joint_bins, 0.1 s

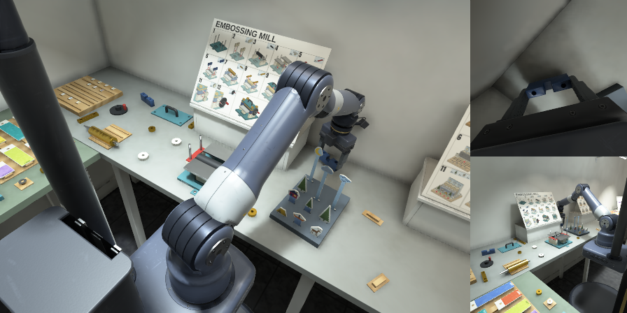R joints 11 59 53 0 68 14, 647 -116 33, 0 1 -100, -42 -91 0, 83. Torso joints 454. Base. Camera -195 -220 702, 65 37 -66, 54 -84 5

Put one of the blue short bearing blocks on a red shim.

129 121 126 129 138 132 170 128 128 128 128
